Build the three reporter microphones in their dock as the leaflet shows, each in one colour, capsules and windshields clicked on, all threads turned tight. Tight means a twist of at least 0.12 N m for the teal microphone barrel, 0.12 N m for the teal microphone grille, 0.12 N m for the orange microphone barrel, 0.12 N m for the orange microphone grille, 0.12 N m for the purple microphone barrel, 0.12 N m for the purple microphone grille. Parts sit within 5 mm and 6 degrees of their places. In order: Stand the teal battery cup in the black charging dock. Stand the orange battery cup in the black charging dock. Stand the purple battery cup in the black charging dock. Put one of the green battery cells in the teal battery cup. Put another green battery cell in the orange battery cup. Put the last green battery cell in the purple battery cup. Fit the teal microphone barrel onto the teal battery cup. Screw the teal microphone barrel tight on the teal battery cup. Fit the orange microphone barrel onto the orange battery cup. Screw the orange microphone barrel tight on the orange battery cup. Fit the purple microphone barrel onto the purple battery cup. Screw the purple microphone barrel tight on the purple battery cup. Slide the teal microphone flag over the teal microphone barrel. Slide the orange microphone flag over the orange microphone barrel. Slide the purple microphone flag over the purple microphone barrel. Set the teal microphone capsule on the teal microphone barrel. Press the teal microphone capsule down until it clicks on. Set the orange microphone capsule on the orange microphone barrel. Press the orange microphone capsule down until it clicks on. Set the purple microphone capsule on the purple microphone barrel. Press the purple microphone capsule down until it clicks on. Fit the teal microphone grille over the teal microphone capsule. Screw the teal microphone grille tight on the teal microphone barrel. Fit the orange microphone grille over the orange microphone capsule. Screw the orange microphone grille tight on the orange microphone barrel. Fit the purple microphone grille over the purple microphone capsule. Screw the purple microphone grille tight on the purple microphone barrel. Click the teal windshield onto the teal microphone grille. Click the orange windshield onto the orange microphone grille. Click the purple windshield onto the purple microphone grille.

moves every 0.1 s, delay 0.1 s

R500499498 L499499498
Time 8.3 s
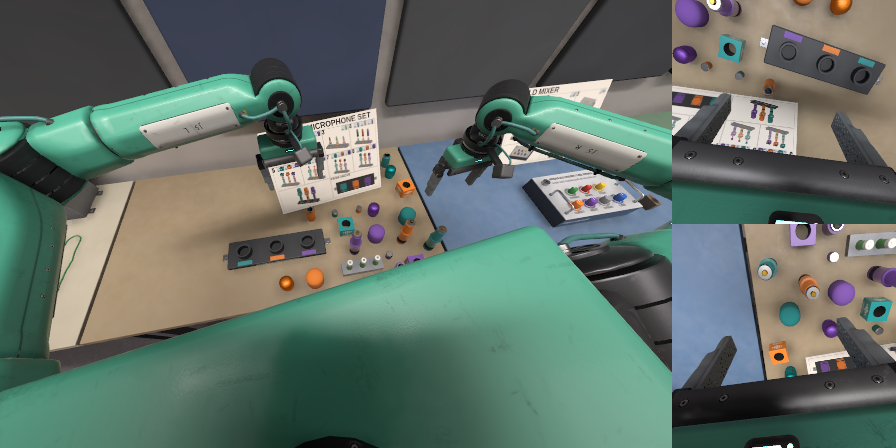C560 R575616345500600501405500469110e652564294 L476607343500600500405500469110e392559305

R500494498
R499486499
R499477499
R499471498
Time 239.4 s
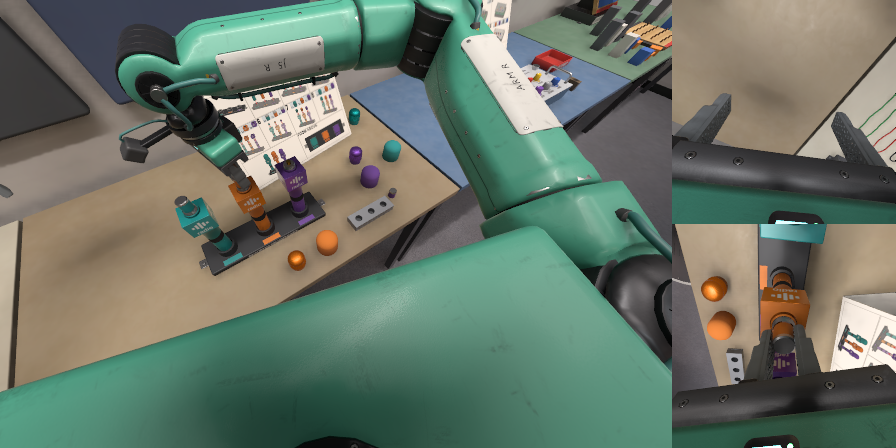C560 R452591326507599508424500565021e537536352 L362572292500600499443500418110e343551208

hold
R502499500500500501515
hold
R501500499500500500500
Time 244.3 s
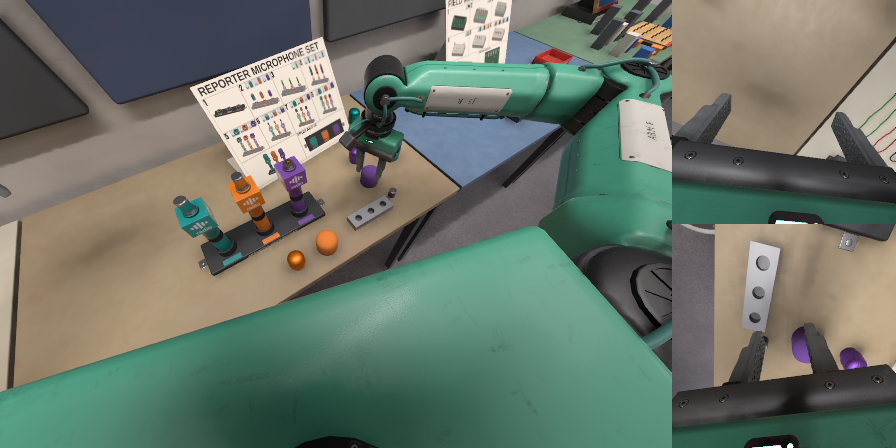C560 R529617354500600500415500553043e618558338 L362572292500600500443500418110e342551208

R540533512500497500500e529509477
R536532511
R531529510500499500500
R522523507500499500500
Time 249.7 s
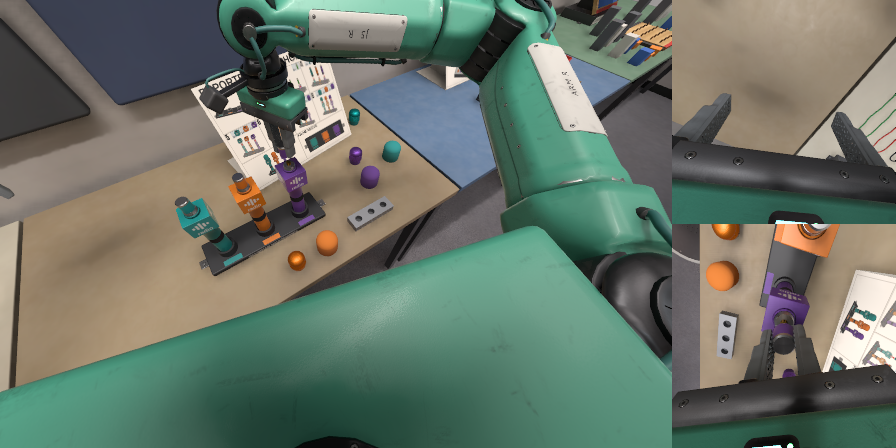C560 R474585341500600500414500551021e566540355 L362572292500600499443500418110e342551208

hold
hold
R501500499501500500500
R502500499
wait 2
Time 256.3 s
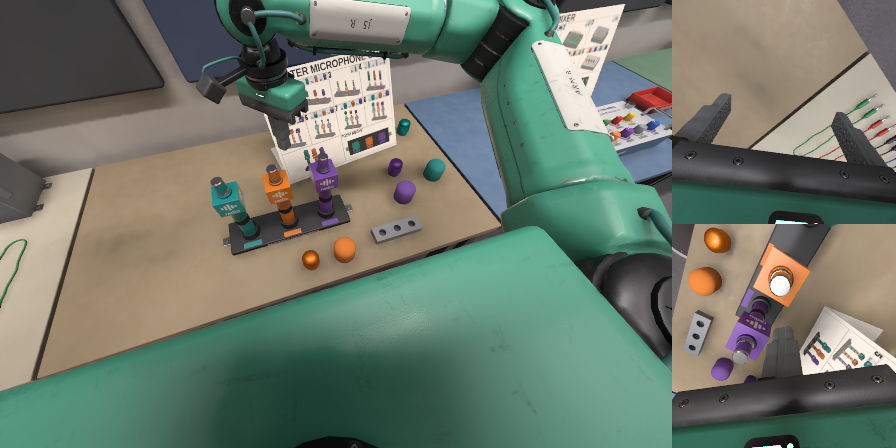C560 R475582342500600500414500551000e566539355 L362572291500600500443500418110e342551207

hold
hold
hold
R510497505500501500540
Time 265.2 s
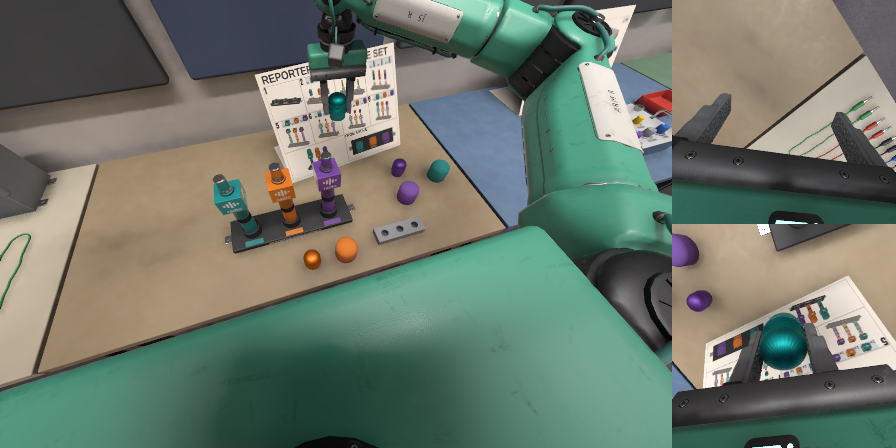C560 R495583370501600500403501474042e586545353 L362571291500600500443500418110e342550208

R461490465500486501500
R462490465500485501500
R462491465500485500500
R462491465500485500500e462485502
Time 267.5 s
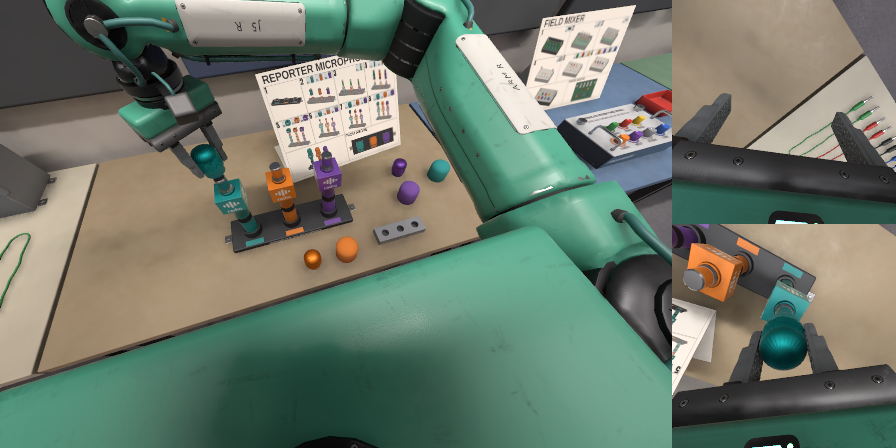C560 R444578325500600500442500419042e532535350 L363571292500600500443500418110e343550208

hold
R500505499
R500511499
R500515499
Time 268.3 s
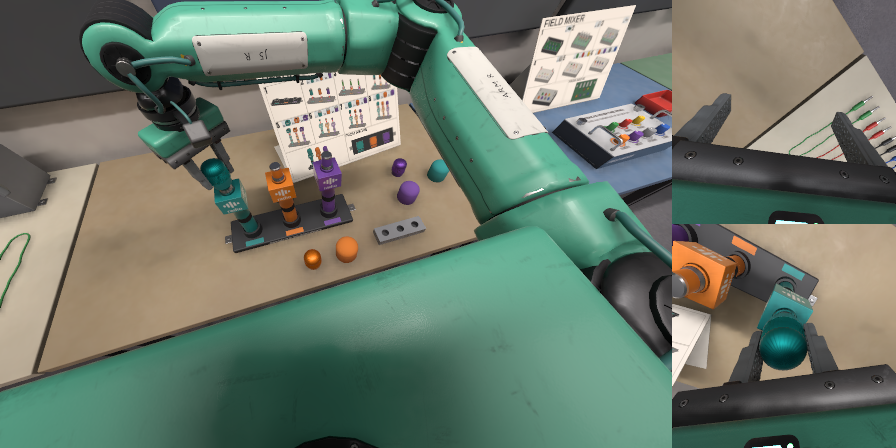C560 R443589324500600500442500419042e532541351 L363571292500600500443500418110e343550208

R501508500
hold
R501505499
hold
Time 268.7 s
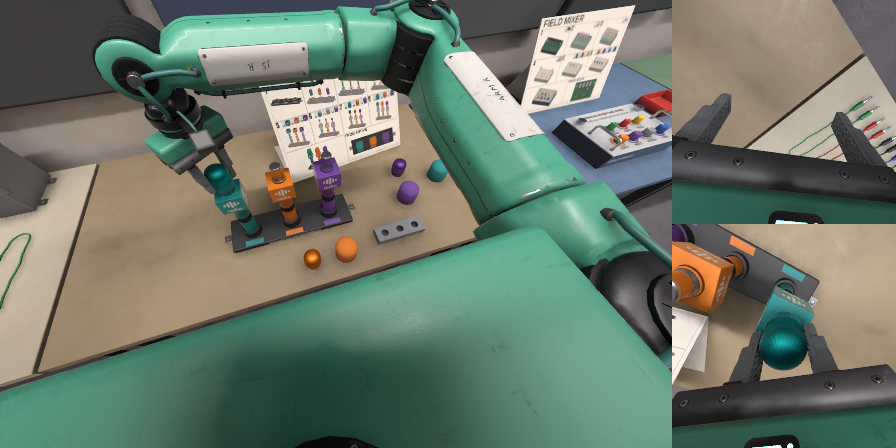C560 R443590325500600500442500419042e532542352 L362571292500600500443500418110e342550208

hold
R501505500500508500500
R502505500500518500500
R502505500501532501500
R502505501501544501500
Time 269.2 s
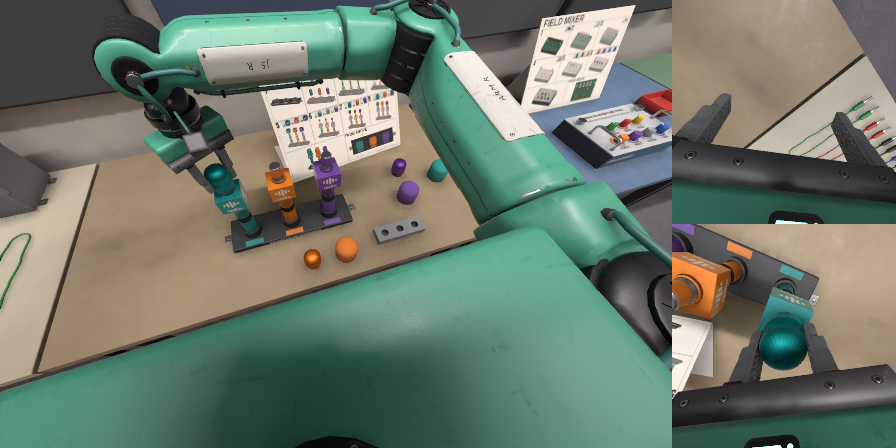C560 R443590325500600500427500431042e532541352 L362571292500600500443500418110e342550209

R502505501501550500500e500493499
R503505500501552500500
R503505500501552500500
R503505501501552500500
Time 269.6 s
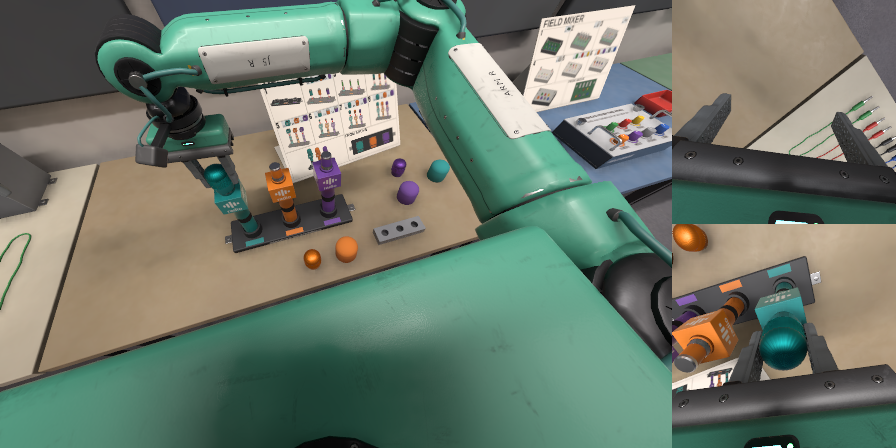C560 R444590325500600500400500499042e533538351 L362571292500600500443500418110e342550209

R503505500501552500500
R503505500501552500500
R503505500501552500500
R503505500501552500500
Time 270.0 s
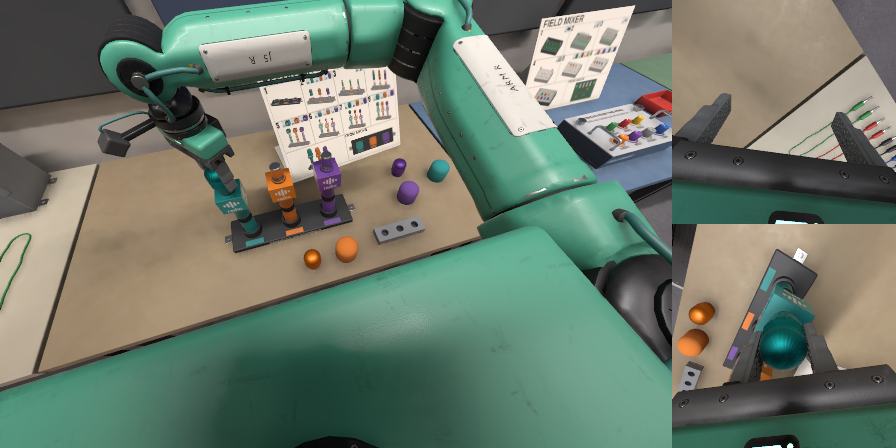C560 R444590325500600500428500569042e534535351 L362571292500600500443500418110e342550209

R503505500501552500500
R502505500501552500500
R502505499501552500500e499490497
R502505499502552500500
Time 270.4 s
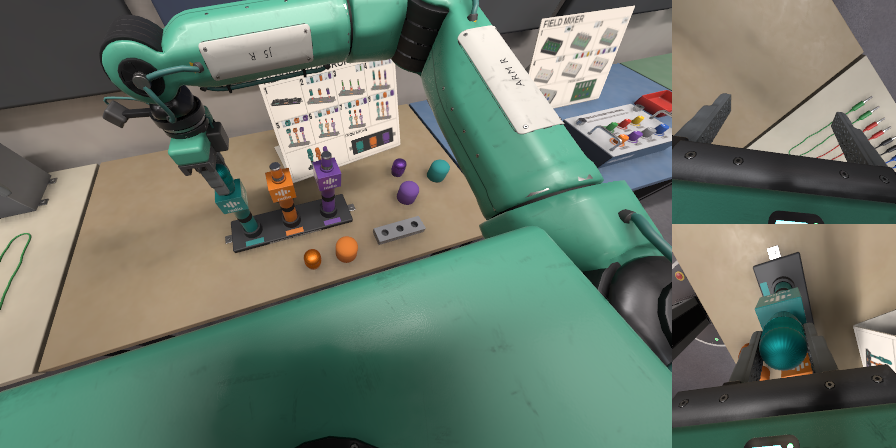C560 R444590324500600499507501600042e534531350 L362571292500600500443500418110e342550209

R502504500502552500500
R502504500501552500500
R502504500501552500500
R501504500502552500500
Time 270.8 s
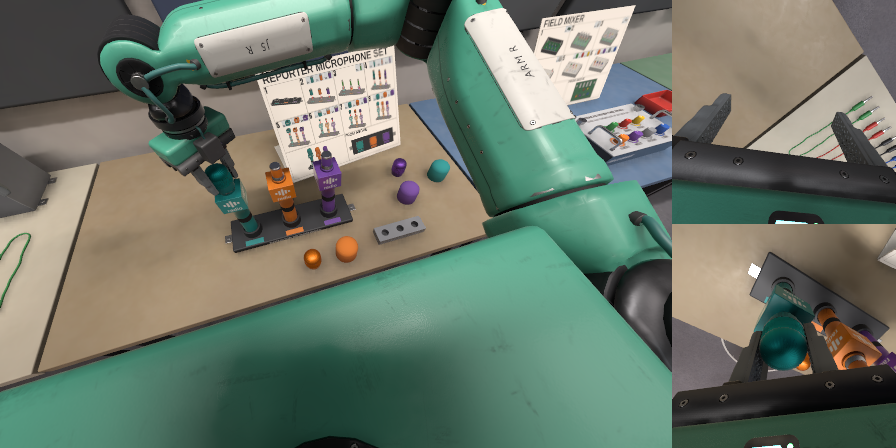C560 R444590324500600499568501573042e534526349 L362571292500600500443500418110e342550209

R501504500502552500500
R501504500501552500500
R501504500501552500500
R501504501501552499500
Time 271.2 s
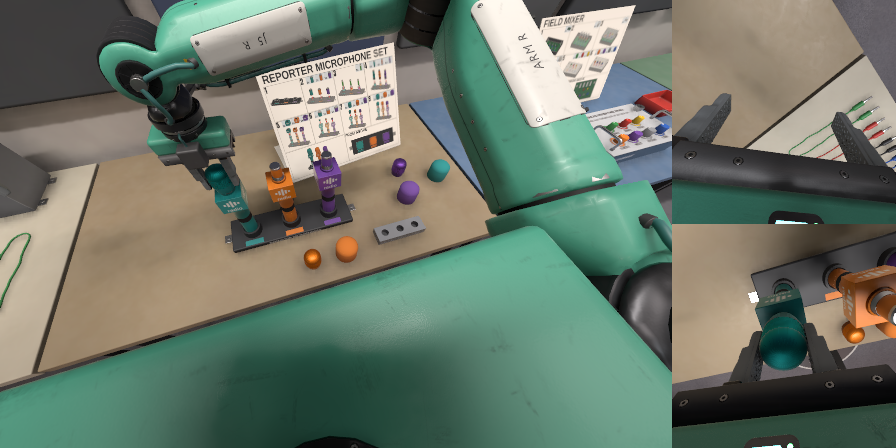C560 R444590323499600500600501504042e534521347 L362571292500600500443500418110e342550209

R501504501500552500500e495485493
R501503501500550500500e495484492
R501503500501538500500
R501503500501525500511
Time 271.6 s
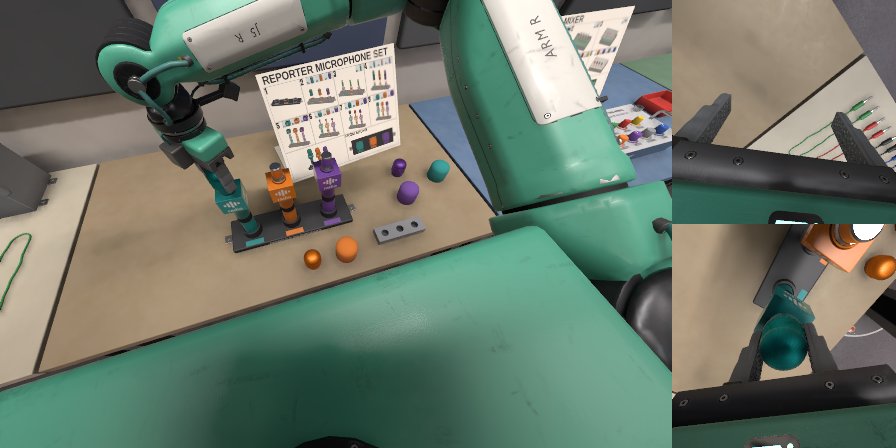C560 R443591324500600500576500436042e532514344 L362571292500600500443500418110e342550209

R502503501500512500500
R502501500500504500500
hold
R501498499501496500500
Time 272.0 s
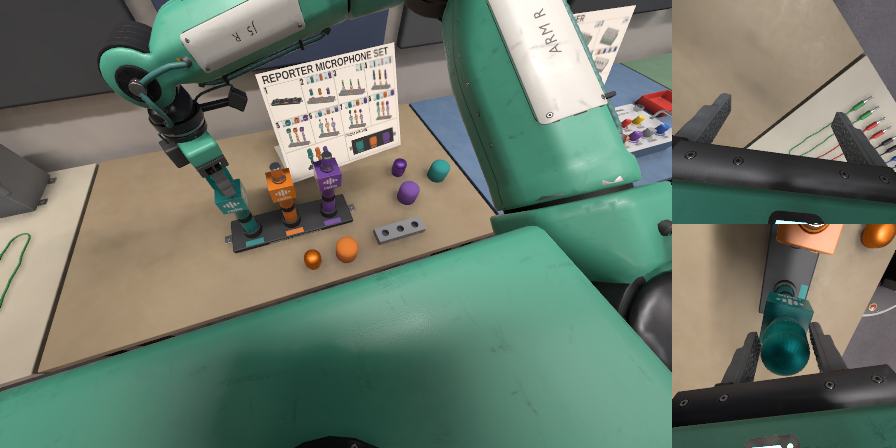C560 R444592323500600500565500424053e532514343 L363571292500600499443500418110e343550208

R501497500500478500500
R502497500500459500500
R503496501500450500500
R503496501500448500500
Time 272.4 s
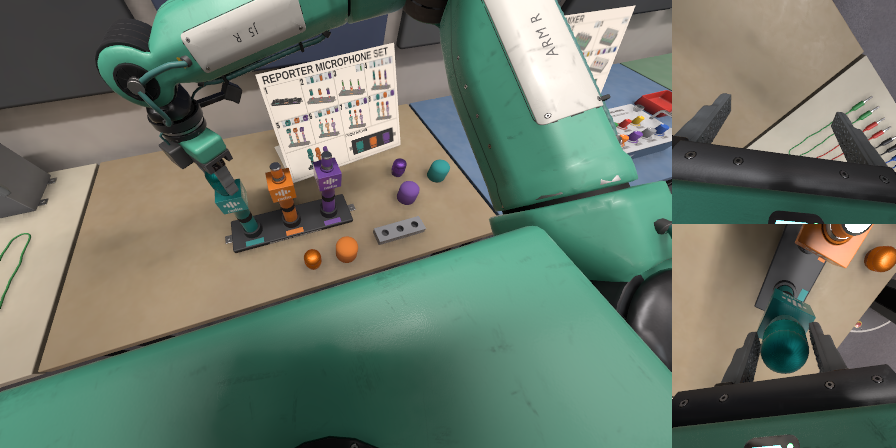C560 R444591324500600500590500457053e533518345 L363571292500600500443500418110e343550208

R502497499499448500500
R501499498500448499500
R501499499500448499500
R501500499500448500500
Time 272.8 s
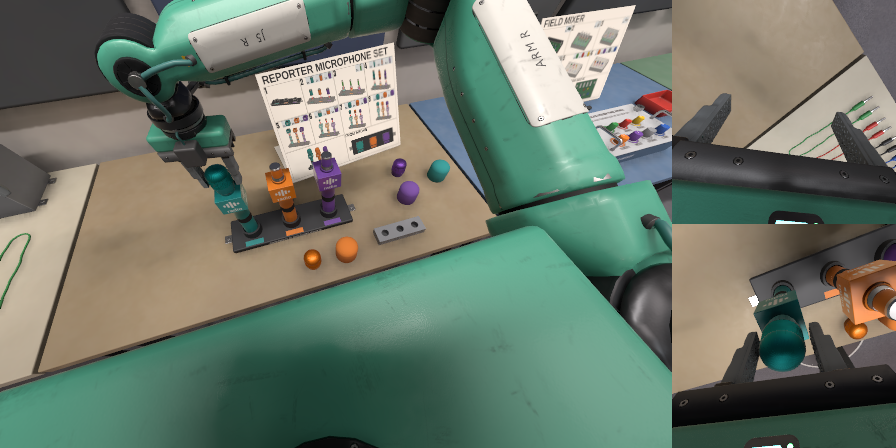C560 R444590324500600500590500544053e533524348 L362571292500600500443500418110e343550208

R501500500500448500500
R502499499500448500500
R501499499499448499500
R501500499499448499500
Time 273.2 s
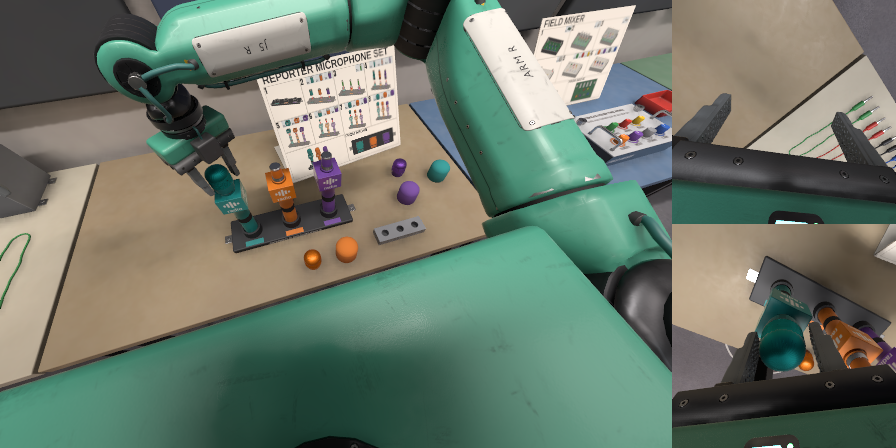C560 R444590324500600500541500591053e533530349 L362571292500600500443500418110e343550208

R501500499500448500500e499509502
R502499499500447500500
R502499499500448500500
R501500499499448500500
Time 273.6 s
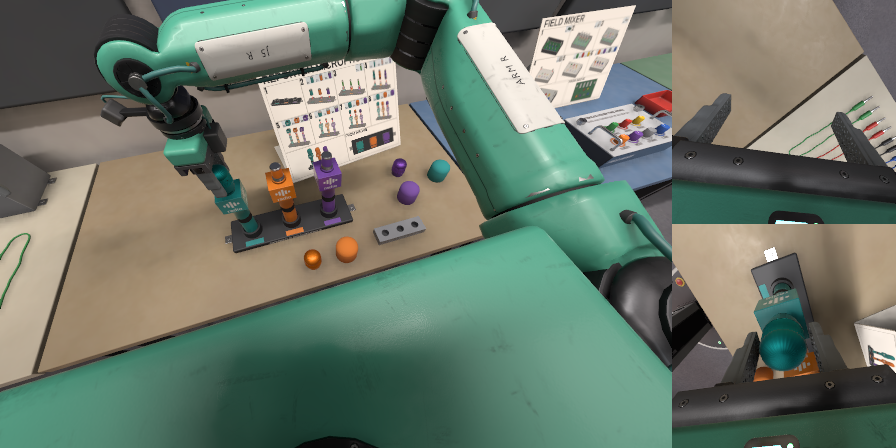C560 R444590324500600500455500589053e533534350 L363571292500600500443500418110e343550208

R501500499499448499500
R501499499500448499500
R501499499500448500500
R502499499499448500500
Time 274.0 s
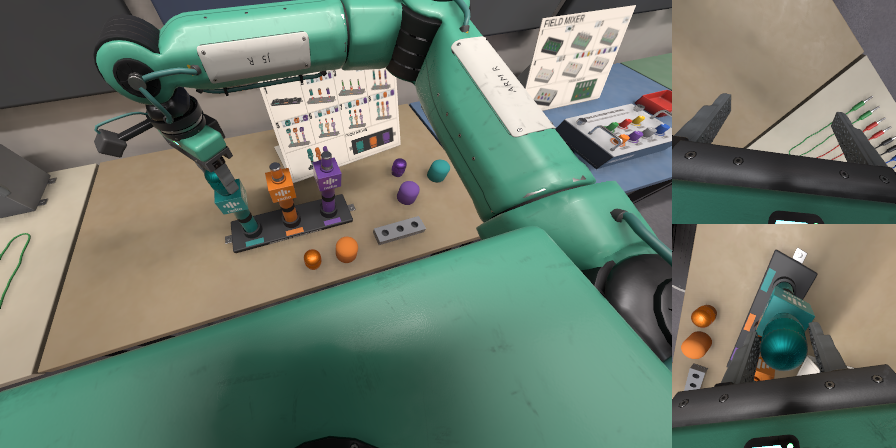C560 R444590324500600500408500540053e533538351 L363571292500600500443500418110e343550208

R502499499499448500500e500505501
R501499499500448500500
R501500499500448500500
R501500499500450499500
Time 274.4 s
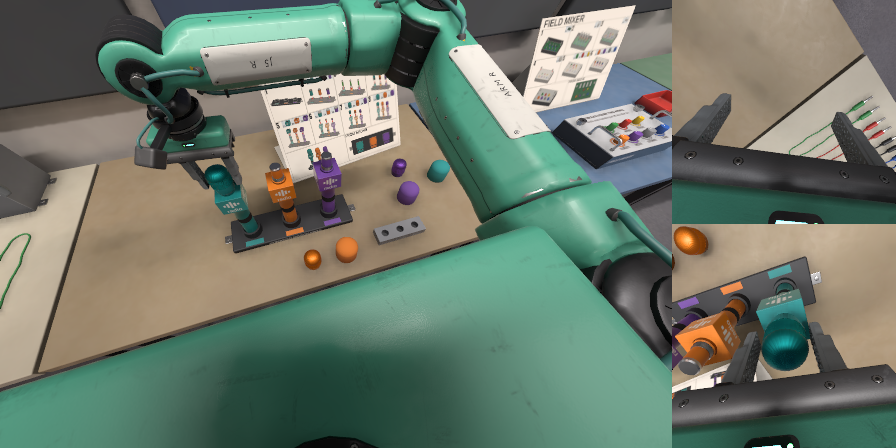C560 R444590324500600500407500463053e533540352 L362571292500600500443500418110e343550208

R501499500500462499500
R501499500500476500500
R502499499500489500500
R502499499500497500500
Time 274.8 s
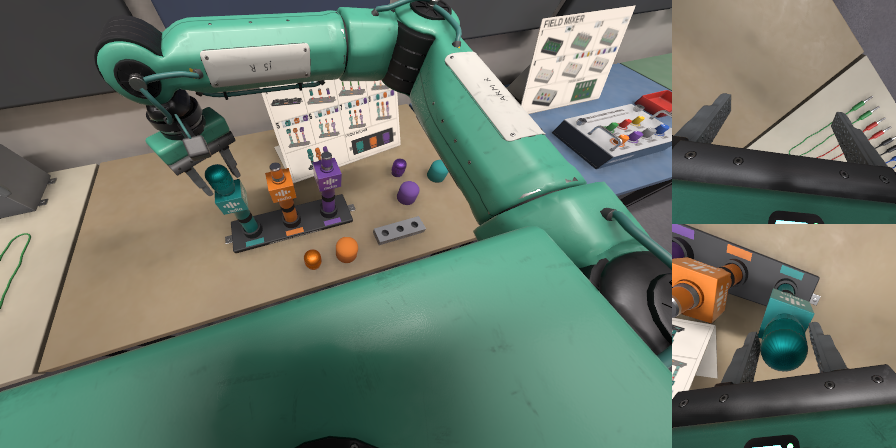C560 R444590324500600500436500423053e533542352 L363571292500600500443500418110e343550208

hold
hold
R501499499500500500480
hold
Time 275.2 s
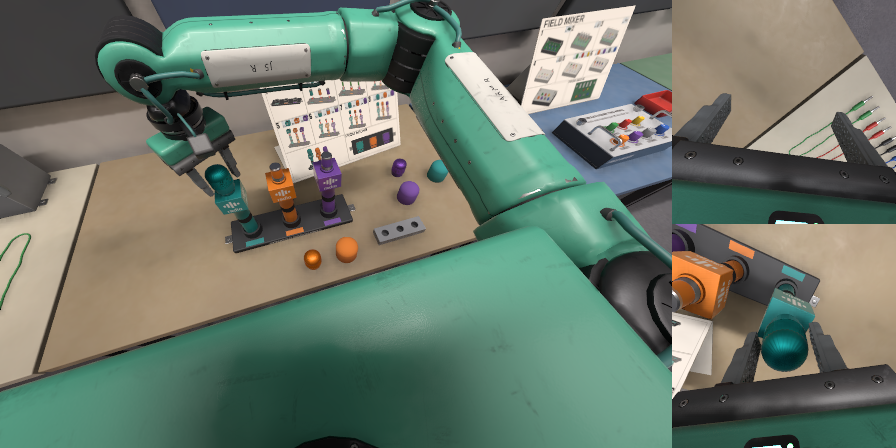C560 R444590324500600500437500422043e532542352 L362571292500600500443500418110e343550208

hold
hold
R502501499500504500500
R502504499500512500500
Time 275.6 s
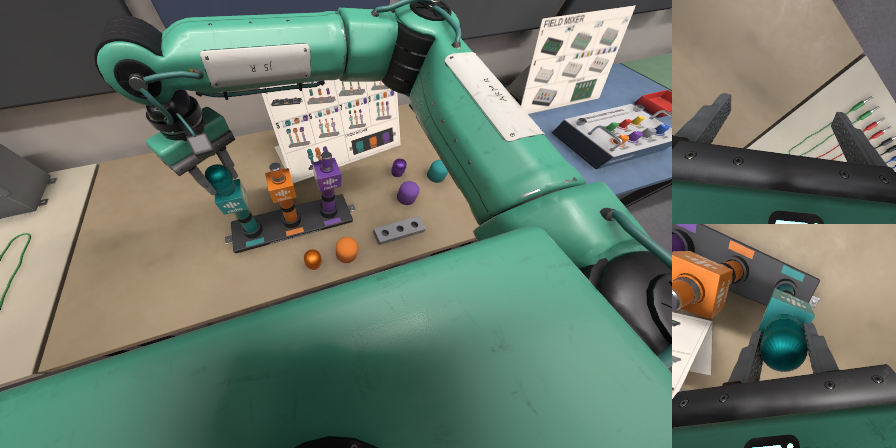C560 R444590324500600500435500424043e533542352 L363571292500600500443500418110e343550208

R502506500500524500500
R501506500500539500500
R501506500501548500500
R502506500501551500500
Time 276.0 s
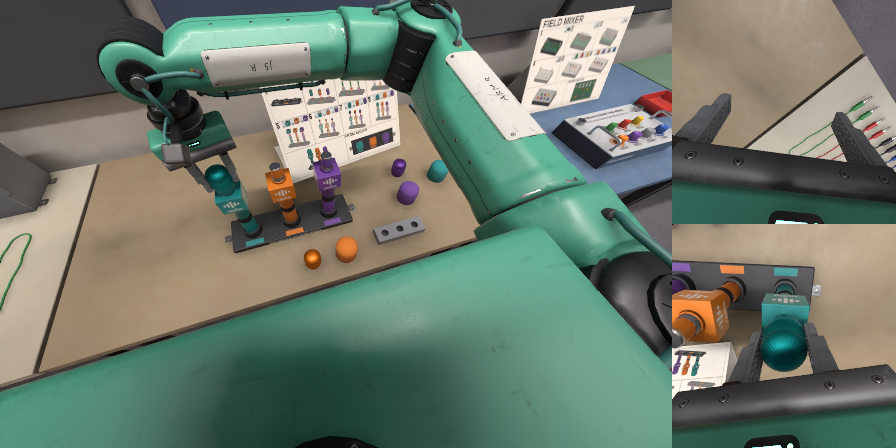C560 R444590324500600500403500475043e532541352 L362571292500600500443500418110e342550208

R502506500501551500500
R502506500501551500500
R502506500501551500500e501493499
R502505500501551500500
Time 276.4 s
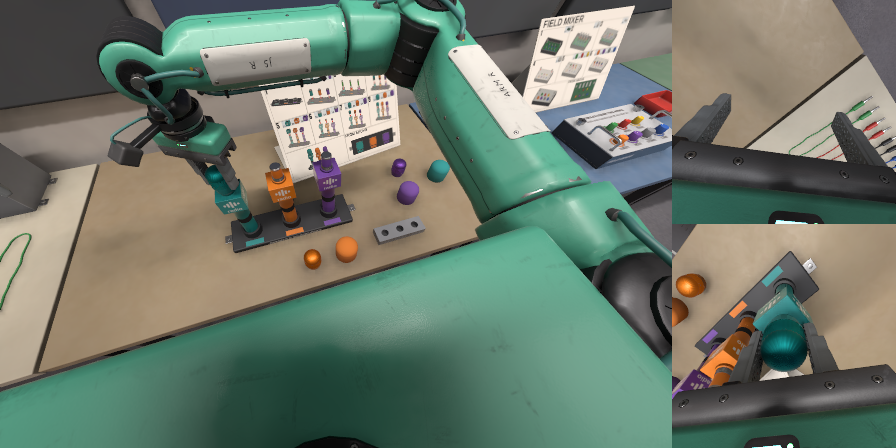C560 R444590324500600499409500541043e533538351 L362571292500600500443500418110e342550209

R502505500501551500500
R502505500501552500500
R502505500501552500500
R502505500501551500500
